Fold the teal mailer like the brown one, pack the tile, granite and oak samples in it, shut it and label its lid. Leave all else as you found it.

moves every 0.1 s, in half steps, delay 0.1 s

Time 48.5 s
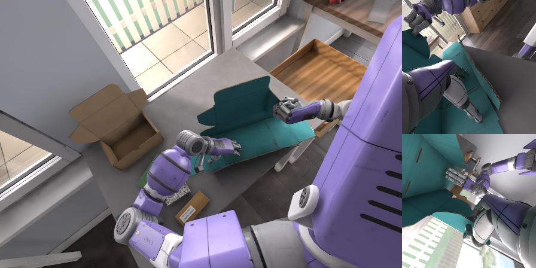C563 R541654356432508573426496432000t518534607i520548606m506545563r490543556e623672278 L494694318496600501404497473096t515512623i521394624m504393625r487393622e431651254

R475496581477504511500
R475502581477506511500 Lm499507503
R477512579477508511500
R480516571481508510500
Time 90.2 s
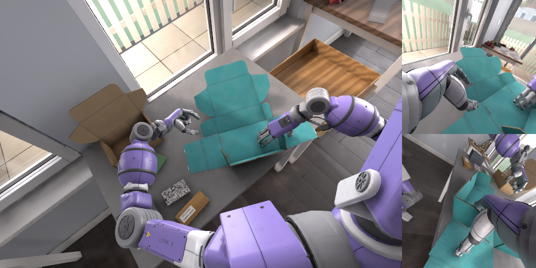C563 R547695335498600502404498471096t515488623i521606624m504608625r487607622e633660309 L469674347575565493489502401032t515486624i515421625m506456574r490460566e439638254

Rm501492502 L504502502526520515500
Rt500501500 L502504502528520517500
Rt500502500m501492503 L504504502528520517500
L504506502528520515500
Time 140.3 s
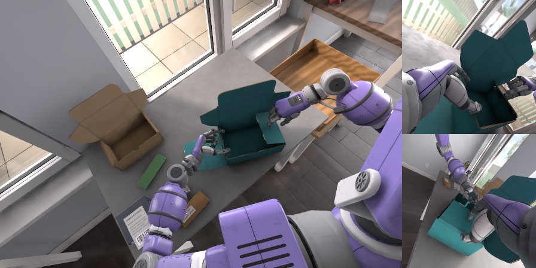C563 R545673340472596494407471479024t515519624i516574625m506543574r490540566e634658309 L496681330595524520521499402045t520494625i518412626m506456574r490460566e447652226

Lt495496500
R498500500i499500500 Lt495496500i497507500m500500499
Lt496489499i498515499m500500497r500500497
L504512496t498482498i499522498
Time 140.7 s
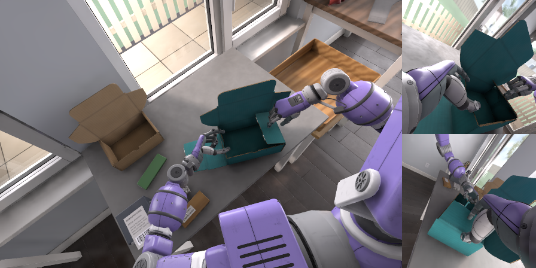C563 R545672340472596494407471479024t515519624i515573626m506543574r490540566e634658309 L496681330595524520521499402039t519489625i518414625m506456574r490460566e447652226

Lt498483497i499520497m500500497r500500497
Ri500501500 Lt497490498i498510498m500500497r500500497
Lt496500500i498499500m500500497
Ri500502500 Lt496506501i497494501m500500497r500500497
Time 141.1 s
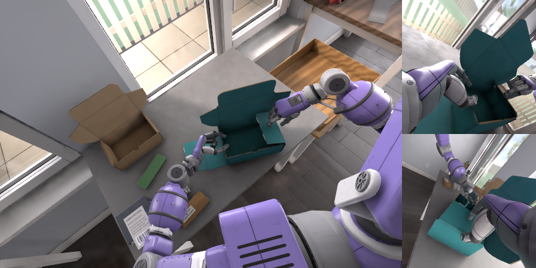C563 R545672340472596494407471479024t515519624i515573626m506543574r490540566e634658309 L496681330595524520521499402014t519473623i518433624m506456570r490460562e447652225

Lt497508501i498493501m500500497r500500497
R498504500500500498500 Lt497508501i498492501m500500497r500499498
R492520497501502494500 Lt497508501i498492501m500500499
R485538494503502488500 Lt496507501i498492501m500500502r499499502
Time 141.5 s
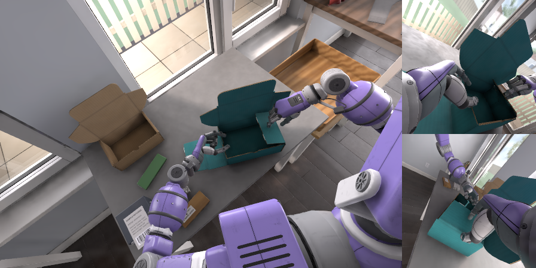C563 R545672340472596494406472479025t515519624i515574625m506543574r490540566e634658309 L496681330595524520521499402021t519479624i518428625m506456566r490459558e447652225

R485540494505502477500 Lt496506500m500500503r500500503
R488528497506502467500 Lt495506500i497494500m500500503r500500503
R490518499508500463500 Li497494500m500500503r500501503
R492516501507500461500t500501500
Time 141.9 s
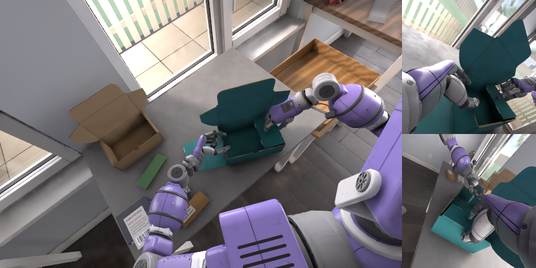C563 R543679339487599497403486479025t515519624i515575625m506543574r490540566e631658312 L496681330595524520520499402027t520482624i518425626m506456569r490459561e447652225

R492518501507500461500 Lm500500502r500500502
R494518501507500461500
R494518501507500461500i500499500 Lm500500501r500500501
R494516501507500461500 Lm500500501
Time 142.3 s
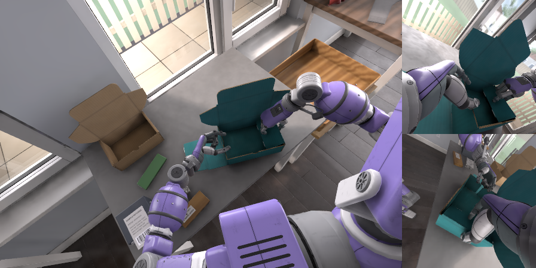C563 R543683339517598503404518479025t515519624i515575625m506543574r490540566e620653320 L496680330595524520520499402028t520483625i518424626m506456571r490459564e446652225

R494516501509500461500 Lt495504500
R496516500510500463500 Lm500500501
R496518500508500463500 Lr500500501
R498516500506500463500e450478520
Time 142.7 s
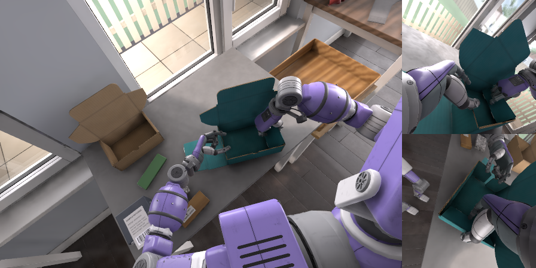C563 R543685339541591509411542481025t515519624i515574625m506543574r490540566e612651324 L496680330595524520520499402028t520484625i518424626m506456572r490460564e446652225

R498512500505500473500e466480516
R498508500503500488500i500498500 Li497495500
Rt501510499i501493499m500500498r500500498
Rt501516498i501488498m500500497r500500497
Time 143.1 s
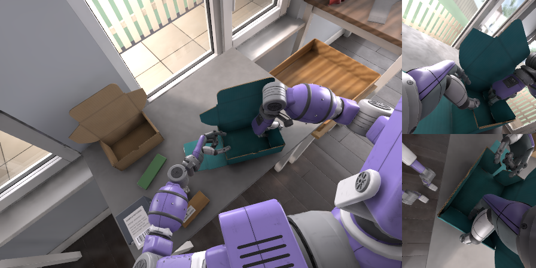C563 R543686339557582512420558483028t515515624i515574625m506543574r490540566e605647327 L496680330595524520520499402029t520484625i518424626m506456573r490460565e446652225

Rt501520497i502484497m500500497r500500497
Rt501517497i502487497m500500497r500500497
Rt500512498i501493498m500500497r500500497
Rt500507500i500499500m500500497r500500497
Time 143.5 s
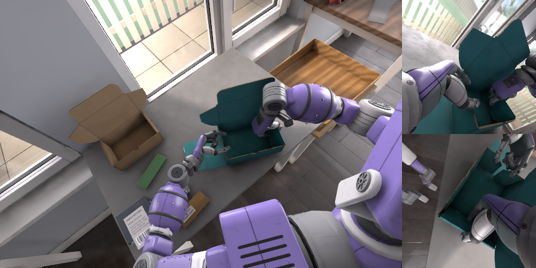C563 R544686340556582512420558484019t516520623i516566624m507543570r490540562e605647327 L497680330595524520520499402029t520484625i517423626m506456573r490460565e446652225

Rt500509499i500498500m500500497r500500497
R496504500498498502500t501517497i501492498m500500497r500501497
R496504500498498504500t501521496i501490497m500500497e509492505
R498502500497500508500i501489497r500501498e519488506
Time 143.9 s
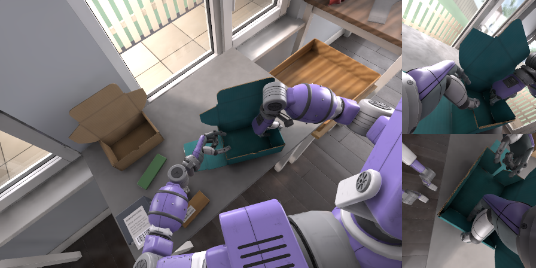C563 R544686340555582512419557483019t516521623i516565624m507543566r490541558e606647327 L497680330595524520520499402029t520484625i517423626m506456573r490460565e446652225

R500500500497500512500t501517497m500501498
R502498502496500517500r500501499
R502496502494498519500t501516497m500501499
R504494502495498523500t501518496i502488497m500501499r499501499
